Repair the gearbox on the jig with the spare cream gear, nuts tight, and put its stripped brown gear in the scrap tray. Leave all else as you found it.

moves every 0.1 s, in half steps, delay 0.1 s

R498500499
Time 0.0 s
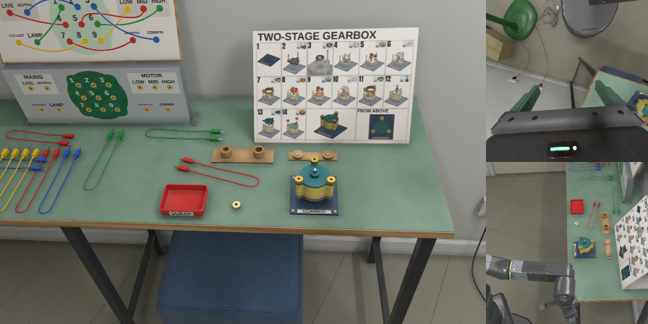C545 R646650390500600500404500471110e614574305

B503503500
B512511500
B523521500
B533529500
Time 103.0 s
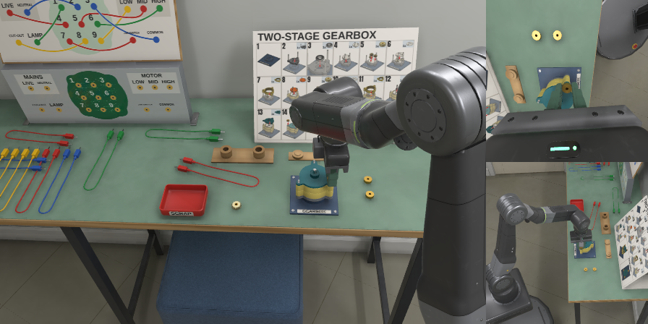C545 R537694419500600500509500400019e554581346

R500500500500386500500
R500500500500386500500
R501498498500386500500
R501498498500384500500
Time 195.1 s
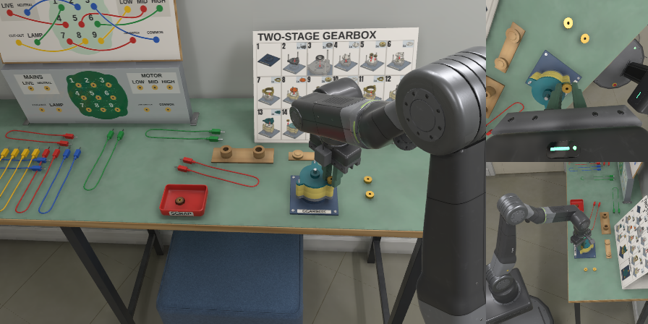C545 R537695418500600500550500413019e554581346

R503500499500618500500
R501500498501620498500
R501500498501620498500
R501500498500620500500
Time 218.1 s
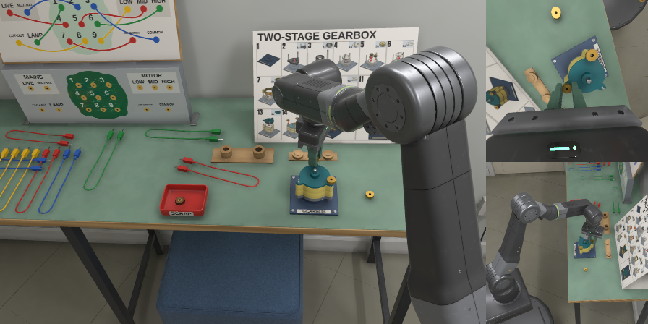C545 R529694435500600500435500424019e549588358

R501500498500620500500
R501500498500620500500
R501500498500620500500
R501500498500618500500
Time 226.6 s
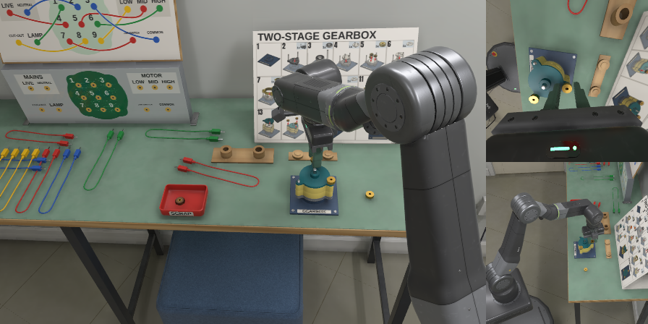C545 R529694436500600500466500594027e549588359

R501500498500380500500
R501500498500380500500
R501498498500382500500
R501498498500382500500
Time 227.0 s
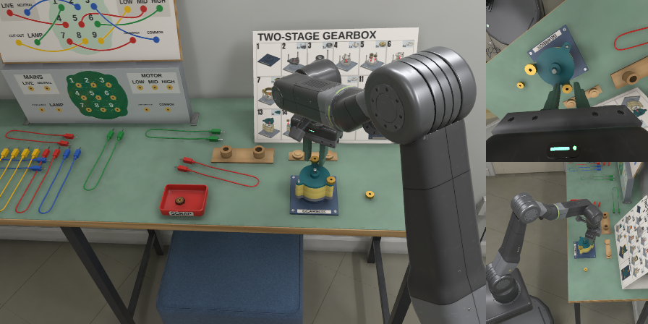C545 R529695436500600500405500532027e549588359

R501498498500380500500
R501500498500380500500
R501498498500380500500
R501498498500382500500
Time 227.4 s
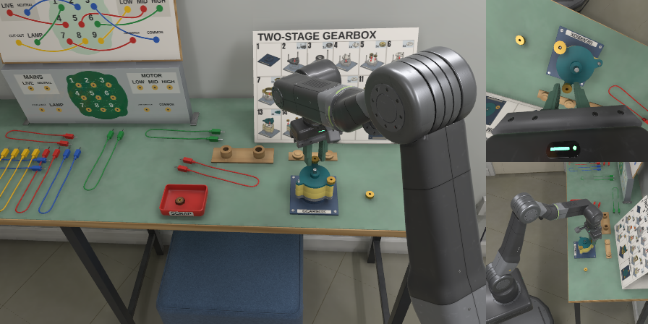C545 R529695435500600500410500455027e549588359

R501498498500382500500
R501500498500380500500
R501500498500380500500
R501498498500380500500
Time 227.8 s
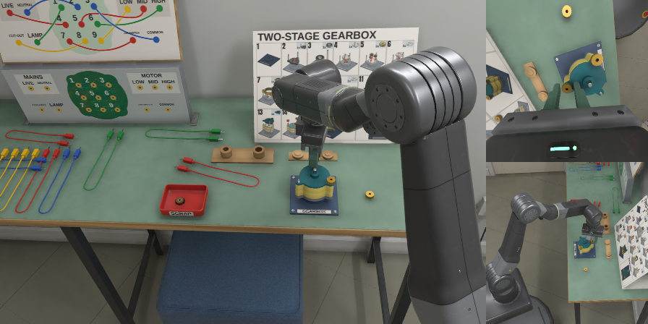C545 R529695435500600500490500400027e549588359

R501498498500382500500
R501498498500382500500
R501498498500380500500
R501498498500380500500
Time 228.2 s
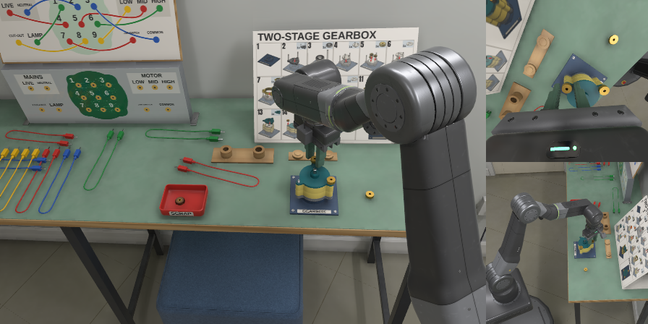C545 R529694435500600500563500423027e549588359

R501498498500380500500
R501500498500382500500
R501500498500390500474
R501498498500430500500
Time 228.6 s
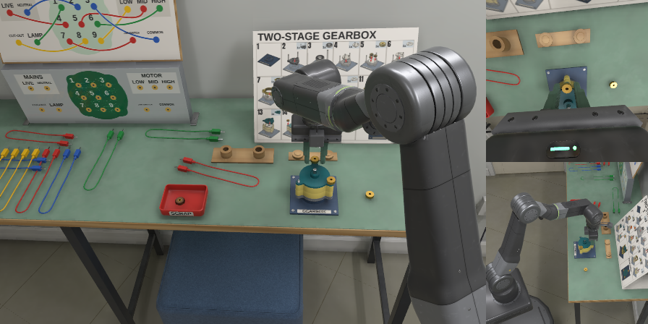C545 R529695435501600500600499500027e548588359

hold
hold
R503500499499500502500
hold
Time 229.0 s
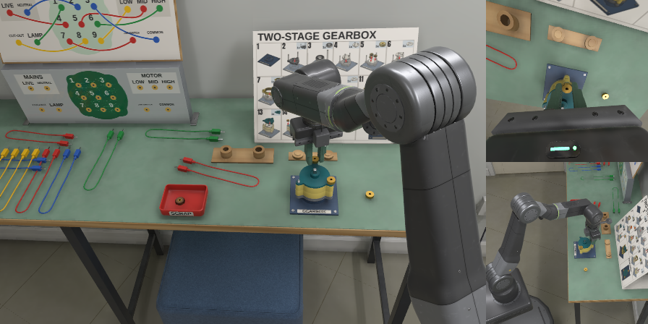C545 R529694435501600500598500521019e548588358

R501498498502500501500
hold
hold
hold
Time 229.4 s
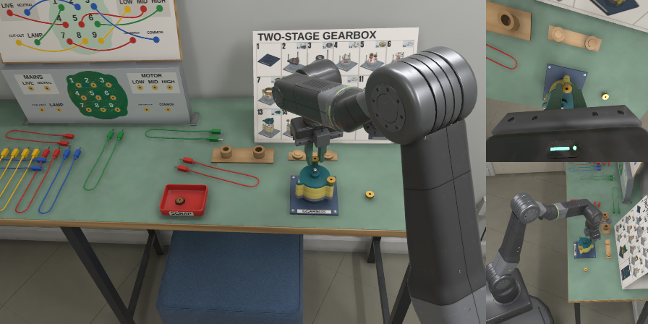C545 R529694435500600500598500521019e549588358

R500500500500550500500
R501500498500600500500
R501500498500618500500
R501500498502618501500
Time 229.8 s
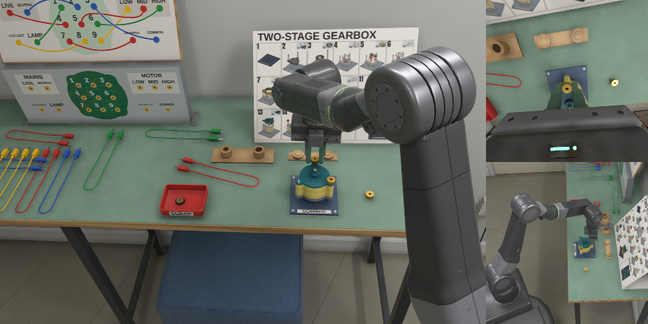C545 R529694435500600500593500463019e549588359

R503500499502620501500
R503500499500620500500
R503500499500618500500
R501500498500618500500
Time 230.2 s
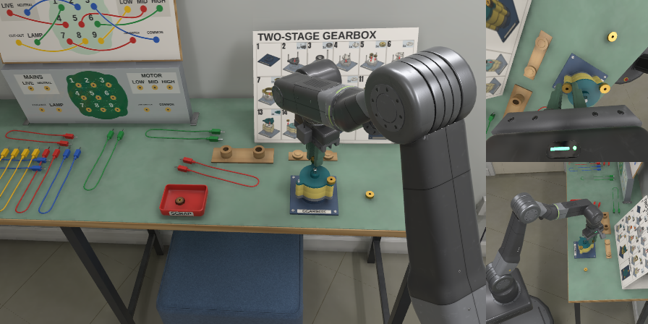C545 R529695436500600500540500408019e549588359

R501500498500620500500
R501500498500620500500
R501500498500620500500
R501500498500620500500
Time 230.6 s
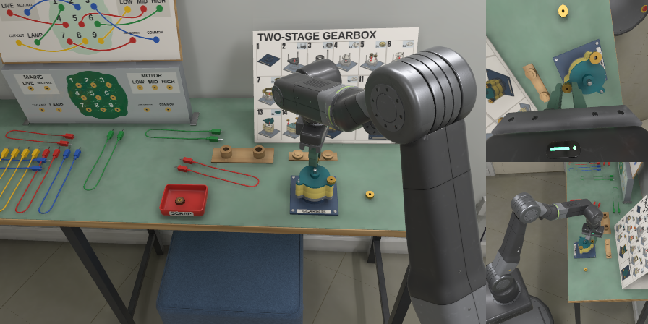C545 R529695436500600500453500412019e549588359

R501500498500618500500
R501498498500618500500
R501500498500620500500
R501500498500620500500
